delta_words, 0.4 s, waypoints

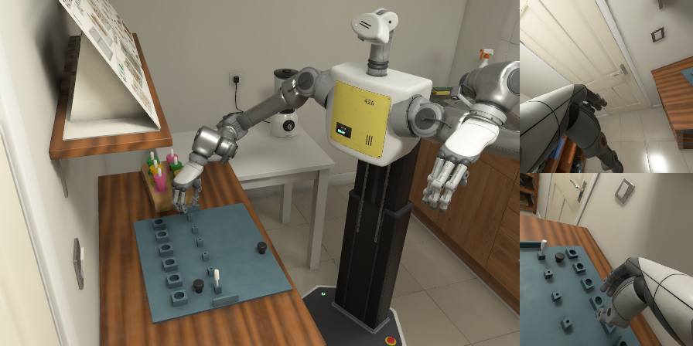R -220 857 1277, -2 100 0, -62 -2 -78, 31, tips 15 27 134, 25 74 135, 7 74 135, -11 44 71. L 385 475 785, 0 100 0, 73 0 68, 104, tips 9 10 133, 25 -112 135, 7 -113 135, -11 -113 131. Base. Camera 1901, 1 49 87, 100 -2 0

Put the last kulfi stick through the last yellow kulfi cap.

R right 66 down 20 near 132 ccw 14 tipright 1 open 1t500500500i500501500m500500500r500500500 L right 0 tipaway 0 B500500500
